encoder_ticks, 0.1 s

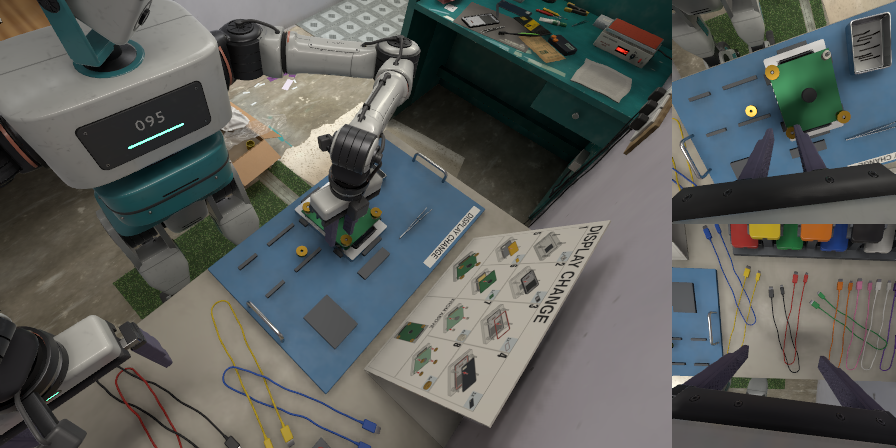R joints 110 47 -88 95 106 -105 51, 460 -242 1058, 0 0 -100, 0 -100 0, 128. L joints 93 49 -83 112 95 -98 -120, 420 204 948, 0 0 -100, 6 100 0, 38. Torso joints 326. Base. Camera 661 -81 1598, -35 39 -85, 65 76 8
3305,2578,1048,3128,3253,848,2627,128,3104,2602,1105,3319,3129,935,685,38,326,0,0,2048

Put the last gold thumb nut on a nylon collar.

3307,2576,1049,3126,3255,845,2626,128,3106,2589,1094,3334,3129,945,1042,38,325,0,0,2048
